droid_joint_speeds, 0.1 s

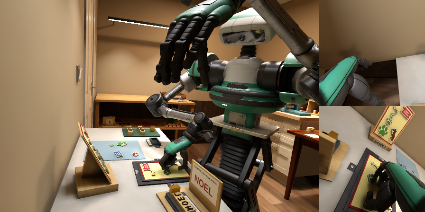R joints 46 32 -82 119 13 -109 111, 362 -75 15, -1 0 -100, 82 -57 -1, 21, tips 17 22 106, 17 72 108, 6 43 74, -10 40 66, -21 39 59. L joints 85 23 -45 73 45 -96 31, 632 150 379, 0 -1 -100, -100 0 0, 96, tips 15 12 123, 21 -106 124, 4 -106 125, -13 -107 122, -28 -104 102. Torso joints 330. Base. Camera 897 356 382, -70 -70 -17, -71 70 8

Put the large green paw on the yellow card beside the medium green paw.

[-0.03, 0.17, 0.10, 0.13, 0.05, -0.05, 0.03, 0.77, -0.005, -0.025, 0.000, -0.006, 0.017, -0.005, 0.000, 0.000, 0.000, 0.000, 0.000, 0.000, 0.000, 0.000, 0.000, 0.00, 0.00, 0.00, 0.01, 0.00, -0.01, 0.01, 0.00, 0.000, 0.000, 0.000, 0.000, 0.000, 0.000, 0.000, 0.000, 0.000, 0.000, 0.000, 0.000, 0.000, 0.000, 0.000, 0.000, 0.000, 0.000, 0.00]
